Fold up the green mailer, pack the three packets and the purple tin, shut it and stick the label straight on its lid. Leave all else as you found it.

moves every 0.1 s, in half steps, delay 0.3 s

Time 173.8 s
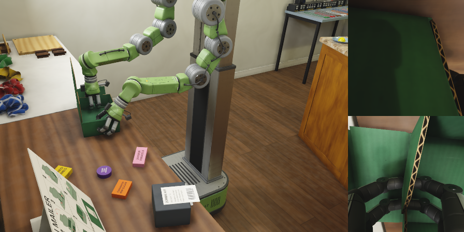C530 R402700607500600500544500410000t519492630i518504630m482505629r482490630e459631658 L420699550442575468546498411007t518515629i518492627m482490628r482513628e529648595

Lt500503500i500495502m500496500r500503500
Li500495502
L504526499t500501500i500495502r500501500
Li500494503r500499500
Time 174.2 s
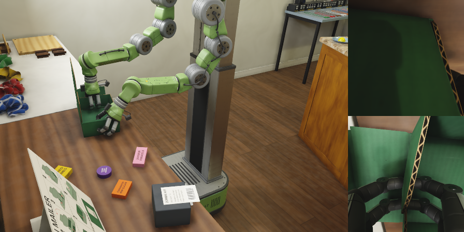C530 R402700607500600500544500410000t519492630i518505630m482505629r482490630e459631658 L420699550442575468546498411011t518518629i518491626m482487628r482515628e529648595

hold
hold
L504528499i500494504
hold
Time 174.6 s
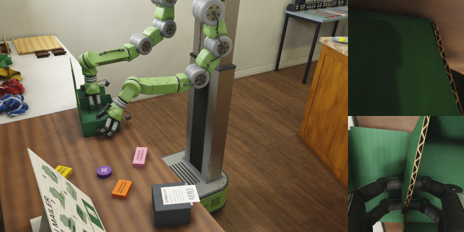C530 R402700607500600500544500410000t519492630i518505630m482505629r482490630e459631658 L420699550442575469546498411014t518519629i518489625m482485628r482516628e529648595

L504530499
Ri501481486m501479482r501524480 Li500494505
Li500493505
hold
Li500493506
L504526499i500492506
L504510499
L504492499
L504480499i500493506
L503472500t500496501i500494505m500500503r500502502
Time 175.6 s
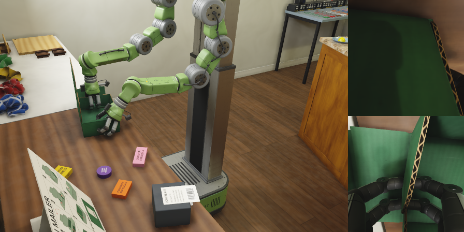C530 R402700607500600500544500410000t519492630i518505630m482505629r482490630e459631658 L420699550442575469546498411015t518519629i518488626m482485628r482516628e529648595

L501478502t500498501i500499501m500502503r500502502
L501492502i500502499m500498502
Lt500492496i500513493m500508495r500492496
Lt500486492i500520488m500516489r500483490
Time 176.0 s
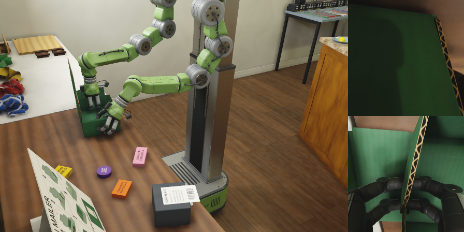C530 R402700606500600500544500410000t519492630i518505630m482505628r482490629e459631658 L421695549440574469545499411023t518519631i518480633m482484630r482517630e531647595

Lt500482489i500524485m500521486r500478486
Li500515492m500516491r500480488
Li500511494
Li500510495
